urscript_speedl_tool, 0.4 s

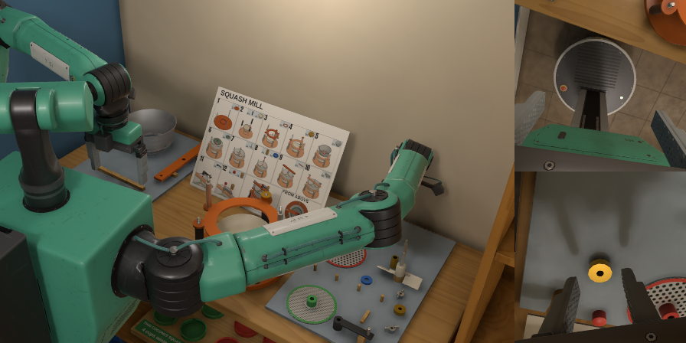R 366 1049 1253, -21 98 1, -6 0 -100, 44. L -275 780 1075, 1 100 1, 91 0 -42, 110. Base. Camera 1108, 2 58 81, 100 -3 0

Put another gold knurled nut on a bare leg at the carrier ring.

speedl(in_tool([-0.003, 0.000, 0.000, 0.00, 0.00, 0.00]), a=5) # right
rq_move(154) # right
speedl(in_tool([0.000, 0.000, 0.000, 0.00, 0.00, 0.00]), a=5) # left
rq_move(0) # left
set_base([0.000, 0.000, 0.000])
